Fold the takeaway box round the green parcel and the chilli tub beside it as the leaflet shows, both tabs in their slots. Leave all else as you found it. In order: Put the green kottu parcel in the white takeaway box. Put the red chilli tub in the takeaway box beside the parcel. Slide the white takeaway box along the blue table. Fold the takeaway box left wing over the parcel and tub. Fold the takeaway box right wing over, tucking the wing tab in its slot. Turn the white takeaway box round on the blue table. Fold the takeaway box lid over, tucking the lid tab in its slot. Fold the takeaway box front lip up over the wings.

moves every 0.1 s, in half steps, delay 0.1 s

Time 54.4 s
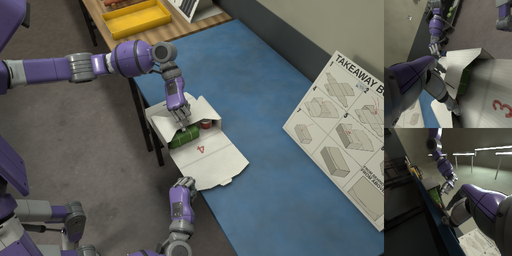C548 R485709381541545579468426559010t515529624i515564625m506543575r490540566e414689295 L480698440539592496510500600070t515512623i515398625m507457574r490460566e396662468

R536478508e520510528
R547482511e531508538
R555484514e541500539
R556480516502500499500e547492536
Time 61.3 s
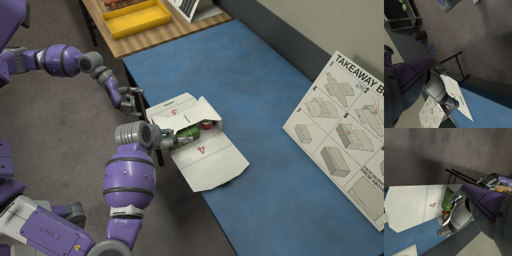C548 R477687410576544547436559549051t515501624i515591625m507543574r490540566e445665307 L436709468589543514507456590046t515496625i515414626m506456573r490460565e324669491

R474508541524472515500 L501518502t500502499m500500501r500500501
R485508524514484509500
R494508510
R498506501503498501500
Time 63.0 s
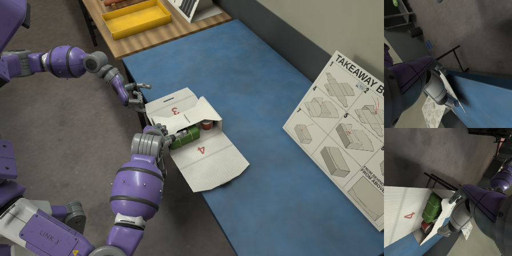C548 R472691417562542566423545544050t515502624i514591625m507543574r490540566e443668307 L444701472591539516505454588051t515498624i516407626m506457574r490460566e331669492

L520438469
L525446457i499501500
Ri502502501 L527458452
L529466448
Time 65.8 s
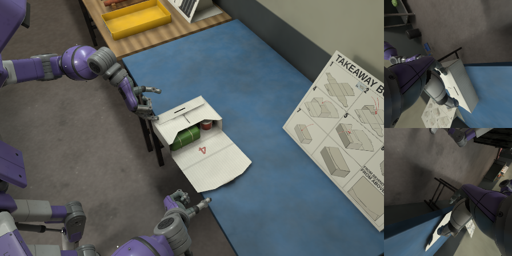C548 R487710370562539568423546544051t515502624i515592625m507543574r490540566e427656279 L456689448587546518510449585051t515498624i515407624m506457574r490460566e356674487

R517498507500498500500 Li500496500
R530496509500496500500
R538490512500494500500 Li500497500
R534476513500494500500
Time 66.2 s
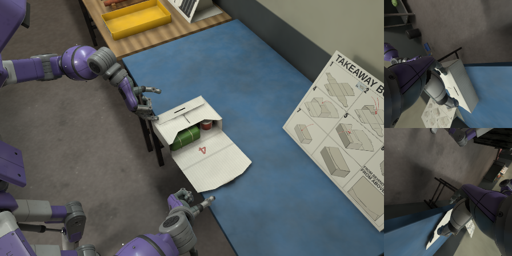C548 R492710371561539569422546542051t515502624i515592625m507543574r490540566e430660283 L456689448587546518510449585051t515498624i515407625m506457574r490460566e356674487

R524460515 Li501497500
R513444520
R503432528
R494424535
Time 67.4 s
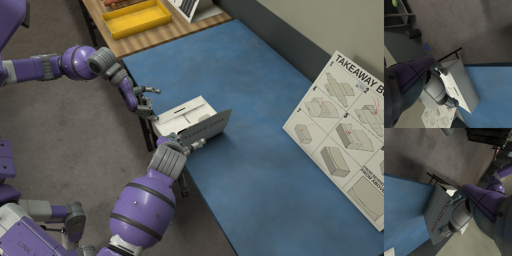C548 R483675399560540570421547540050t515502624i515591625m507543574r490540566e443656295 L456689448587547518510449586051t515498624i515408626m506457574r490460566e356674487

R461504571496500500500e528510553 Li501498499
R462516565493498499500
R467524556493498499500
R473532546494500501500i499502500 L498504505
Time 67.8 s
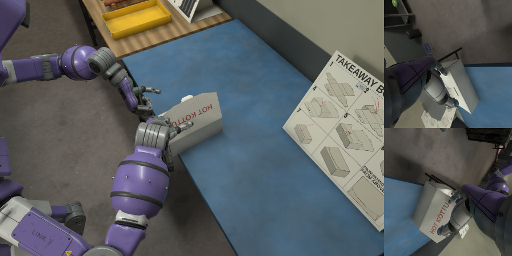C548 R475677414559543568421549538050t515502624i515590626m507543574r490540566e448659307 L456689448587547518510449586050t515498624i515408625m506457574r490460566e356674487

R479534536496500500500i499503500 L496504509
R485534524496500500500i499504500 L494504510i502498500
R492530515496500500500 L494502510
R496522509i500503499 L496502509
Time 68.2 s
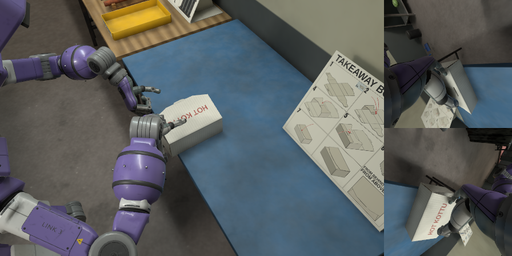C548 R471684421560545566421550536050t515502624i514592626m507543574r490540566e449663312 L455690449587547517510449586050t515498624i515408625m506457574r490460566e354673488

R498514505498500501500
R501508502
hold
R500500500 L499502503
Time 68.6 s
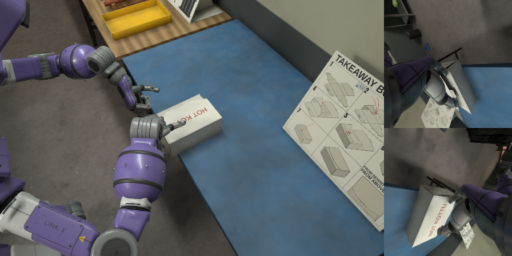C548 R470687422559546566421550536051t515502624i514593625m507543574r490540566e448663313 L455689450587547517510449586050t515498624i515408625m506457574r490460566e353673488

Ri501501500
Li502498500
Li501498501
R500502500i501500500
hold
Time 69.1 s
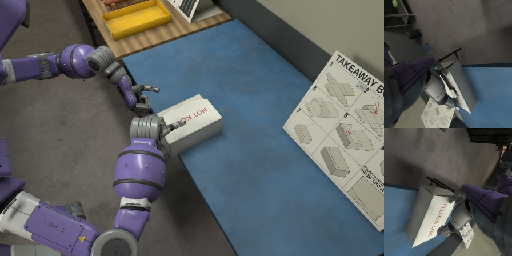C548 R470687422559546566421550536051t515502624i515593625m507543574r490540566e448663313 L455689450587547517510449586050t515498624i515409626m506457574r490460566e353673488

R500506500 L502504499
R502506499
R502506499 L504502498i502497499
R503506501 Li502496499
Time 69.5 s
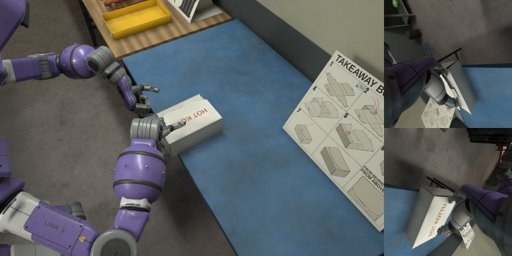C548 R470688421559546566421550536051t515502624i515592625m507543574r490540566e448664313 L455689450587547517510449586050t515498624i515410626m506457574r490460566e353673488

R501506502 L505502497
R500504500i500500501 L506504494i501496499
R500504500 L507504492
R500506500 L505504493i500496499
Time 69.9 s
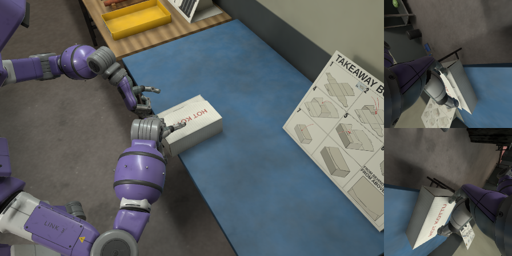C548 R470688422559546566421550536051t515502624i515592626m507543574r490540566e448664313 L456689448587547517510449586050t515498624i516409625m506457574r490460566e355674488

Ri500499500 L504502495
R500504500 L504502498i500495500
hold
Ri501501499
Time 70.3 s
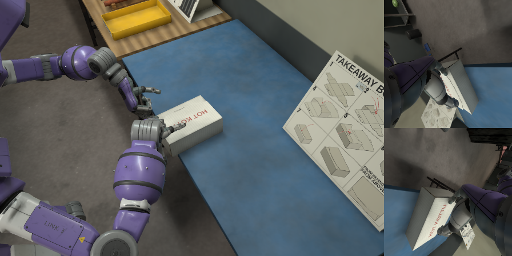C548 R470689422559546566421550536050t515502624i515590625m507543574r490540566e448664313 L456689448587547517510449586050t515498624i515409626m506457574r490460566e356674487

Ri501502499
L502504499500500500500i500494499
hold
R501496497i501502500 L500498500
R501490493 L494492501
R496474475 L476476506
R490458451i499500500 L454458515i500501500
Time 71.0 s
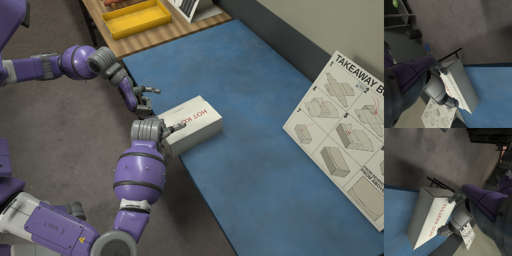C548 R470688420559546566421550536051t515502624i516592625m507543574r490540566e448663311 L455688448586547517510449586053t515498624i515404625m506457574r490460566e354673488

R487448428 L430448526i500504500
R485444413 L416446529
R487456425 L427454525
R491470448 L450468517
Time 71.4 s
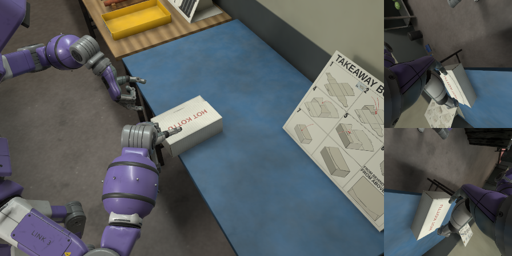C548 R467677405560546566421551536051t515502624i515592625m507543574r490540566e443654295 L440677453587547518510449585051t515498624i515407625m506457574r490460566e340663495

R496486475 L476484510i499501501
R500494491
hold
hold
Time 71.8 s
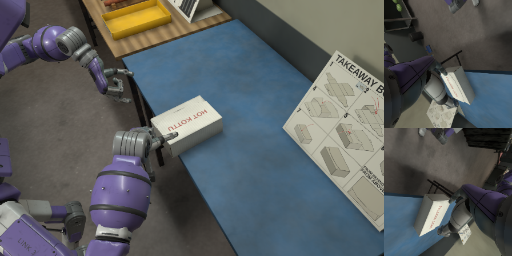C548 R466674400559546566421550536051t515502624i515592625m507543574r490540566e442652292 L435674455587547518510449586050t515498624i515408626m506457574r490460566e336661496

hold
hold
hold
hold
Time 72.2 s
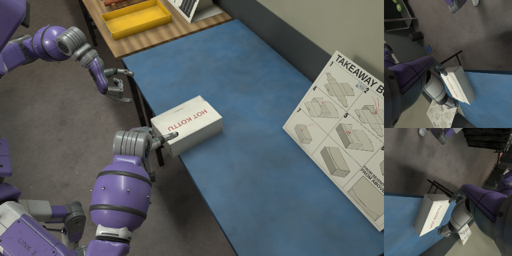C548 R466674400559546566421550536051t515502624i515592625m507543574r490540566e442652292 L435674455587547517510449586050t515498624i515408626m506457574r490460566e336661496

hold
hold
hold
hold
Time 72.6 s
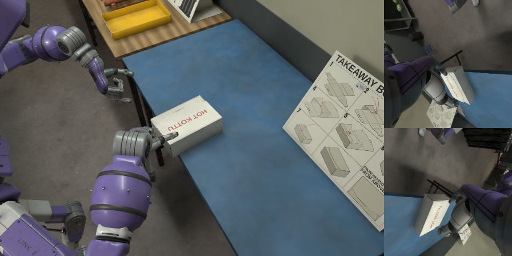C548 R466674400559546566421550536051t515502624i515592625m507543574r490540566e442652292 L435674455587547517510449586050t515498624i515408626m506457574r490460566e336661496

done
